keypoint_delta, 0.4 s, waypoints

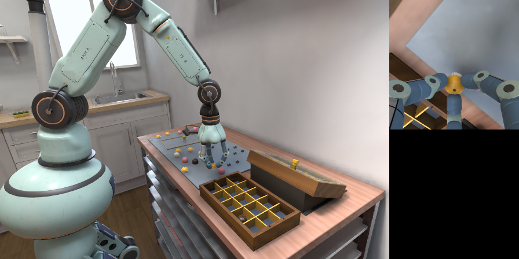R 37 359 675, -1 100 0, 72 1 69, 19, tips 0 -17 146, 15 9 146, -15 9 146. Base. Camera 425, -2 32 95, 100 8 0

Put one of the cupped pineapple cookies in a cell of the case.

R589488375509500511488500489t500505498i494497498m506497497
